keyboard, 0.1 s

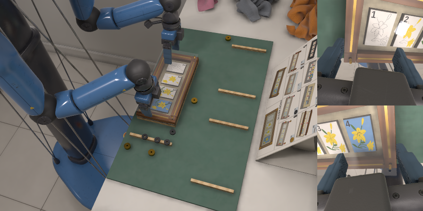R -137 991 709, 6 98 18, -33 19 -92, 85. L -60 991 937, -6 98 -19, -32 -20 -93, 85. Base. Camera 1074, -9 82 57, 99 11 0

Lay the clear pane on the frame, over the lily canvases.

R> f4 x1 L> f4 x1
